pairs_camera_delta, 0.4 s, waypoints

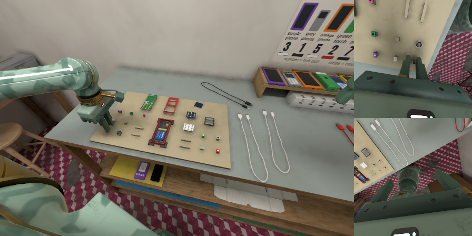R 341 -18 211, 0 68 73, 88 34 -32, 110. L -260 27 510, 1 68 73, -21 71 -67, 15. Base. Head 28 47. Camera 439, 0 -68 -73

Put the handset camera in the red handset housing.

R: position x=+0 y=+0 z=+0 rotation rx=+0.0 ry=+0.0 rz=+0.0 | L: position x=-21 y=+7 z=+4 rotation rx=+0.0 ry=-0.3 rz=+0.2 grip=-1 | base forward=+0 left=+0 turn_left=+0.0 | head pan=-0.1 tilt=+0.0
